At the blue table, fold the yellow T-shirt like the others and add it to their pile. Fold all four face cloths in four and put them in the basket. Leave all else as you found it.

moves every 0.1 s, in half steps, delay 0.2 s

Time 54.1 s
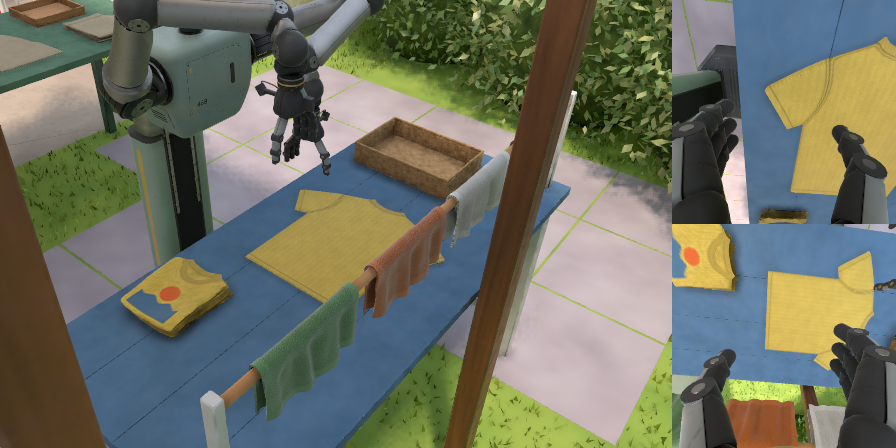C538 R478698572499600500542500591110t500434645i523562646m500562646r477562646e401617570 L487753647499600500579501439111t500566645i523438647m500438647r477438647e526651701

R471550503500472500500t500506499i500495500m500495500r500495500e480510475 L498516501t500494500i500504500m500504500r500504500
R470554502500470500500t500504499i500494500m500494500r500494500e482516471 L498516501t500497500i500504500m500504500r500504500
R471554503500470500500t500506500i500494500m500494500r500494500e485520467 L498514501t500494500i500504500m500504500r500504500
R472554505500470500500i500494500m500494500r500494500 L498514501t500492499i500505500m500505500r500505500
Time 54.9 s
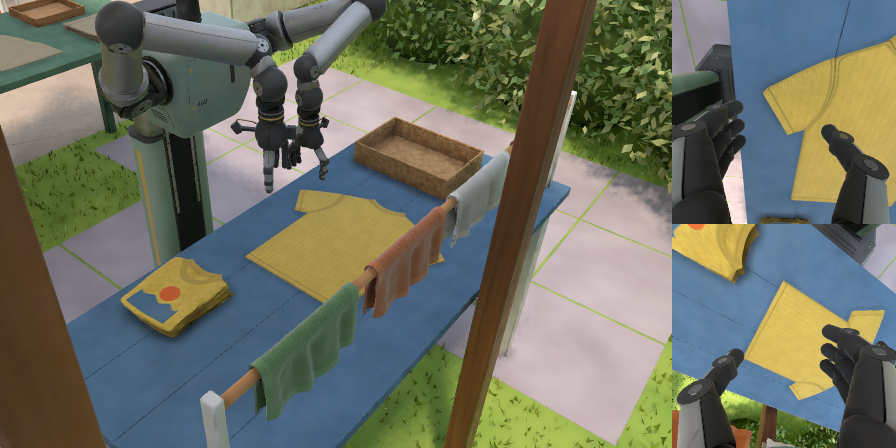C538 R466720573499600500500500600087t500445645i523550646m500550646r477550646e395624558 L487759647499600500579501439087t500552645i523447647m500447647r477447647e527655698

R478556503502472499500t500504500i500495500m500495500r500495500e501536466 L498514501t500495500i500505500m500505500r500505500
R480556502500472500500t500505500i500495500m500495500r500495500 L498516501t500499500i500505500m500505500r500505500
R480556502499470498500i500495500m500495500r500495500 L498516501t500497500i500505500m500505500r500505500
R481556504499470498500t500506500i500495500m500495500r500495500e506540469 L498516501t500498500i500505500m500505500r500505500
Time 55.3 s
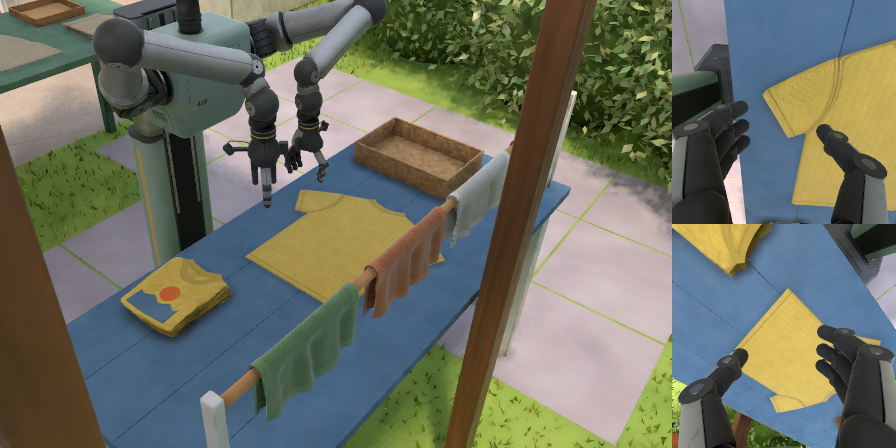C538 R462732574500600501478499598077t500449645i523544646m500544646r477544646e395630552 L486762647499600500579501439077t500547645i523453647m500453647r477453647e528657697

R482558502500470500500t500508500i500495500m500495500r500495500e510544469 L498514501t500495500i500505500m500505500r500505500
R484560501500470500500t500505500i500495500m500495500r500495500e514538478 L498514501t500492500i500505500m500505500r500505500
R485558503500472500500t500505500i500495500m500495500r500495500e513544477 L498516501t500492500i500505500m500505500r500505500
R485558503500472500500t500505500i500495500m500495500r500495500e513548474 L498516501t500496500i500505500m500505500r500505500
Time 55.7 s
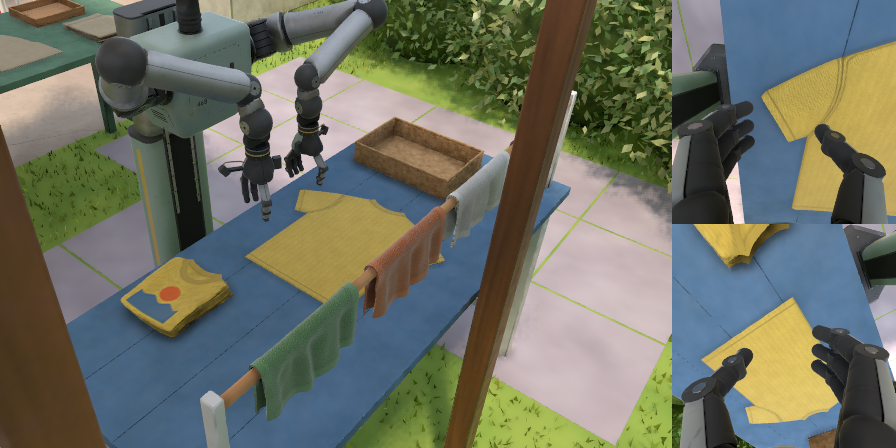C538 R458745574500600500457500590065t500456645i523539646m500539646r477539646e397638547 L486765647500600500579501439068t500544645i523458647m500458647r477458647e528659696

R488558501500472500500t500505500i500495500m500495500r500495500 L498514501t500495500i500505500m500505500r500505500
R489556502500472500500t500506500i500495500m500495500r500495500 L497514502t500495500i500505500m500505500r500505500
R492552503500474500500t500505500i500495500m500495500r500495500 L497514502i500505500m500505500r500505500
R494546502499478498500t500506500i500495500m500495500r500495500 L498512501t500495500i500505500m500505500r500505500
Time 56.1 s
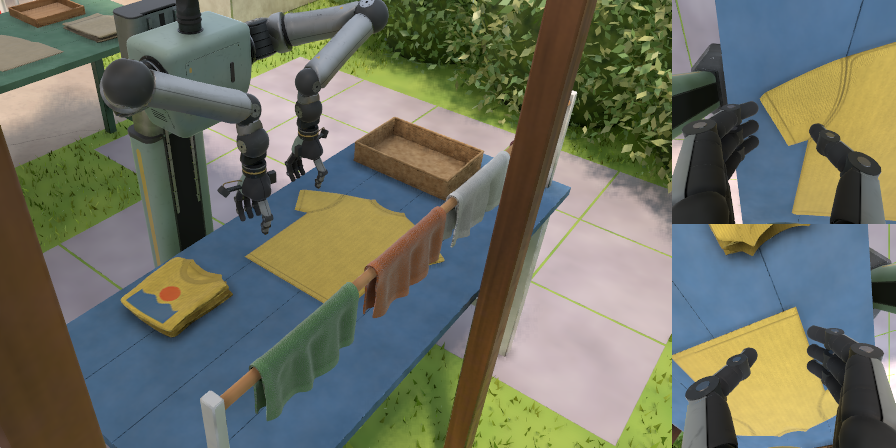C538 R455757575500600500439499579055t500461645i523533646m500533646r477533646e401647543 L486768647500600500579501439056t500538645i523464647m500464647r477464647e529661695

R496542501499480498500t500505500i500495500m500495500r500495500e509534489 L498510501t500495500i500505500m500505500r500505500
R496536501500482500500t500506500i500495500m500495500r500495500e507538485 L498508501t500495500i500505500m500505500r500505500
R497532502500484500500t500505500i500496500m500496500r500496500e506532488 L498508501t500495500i500505500m500505500r500505500
R497526502500488500500t500505500e505516494 L498508501t500495500i500505500m500505500r500505500
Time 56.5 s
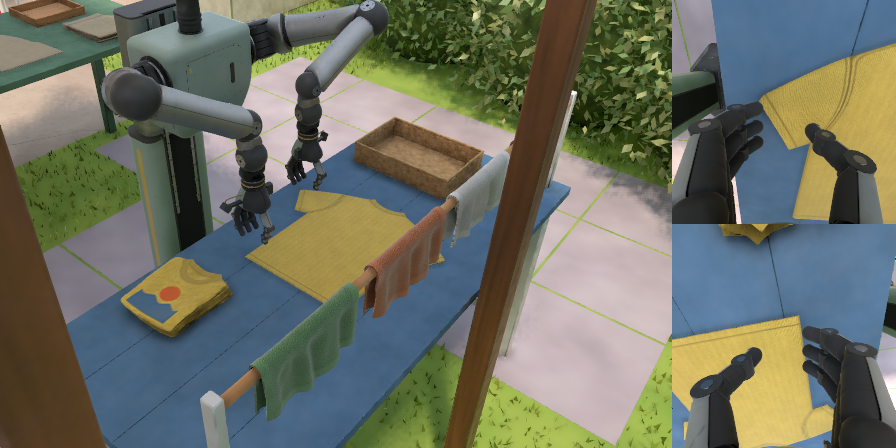C538 R455766575500600500427500568044t500466645i523528646m500528646r477528646e403654540 L486770647499600500579501439046t500533645i523469647m500469647r477469647e529662694

R497522502500490500500t500505500 Lt500496499i500502499m500502499r500502499
R498516501500492500500t500503499i500499500m500499500r500499500 L499504503t500486496i500507498m500507498r500507498
R498512501t500510497i500494499m500494499r500494499 Lt500498500i500502500m500502500r500502500
R498508501500496500500t500502500i500499500m500499500r500499500 Lt500493499i500504500m500504500r500504500
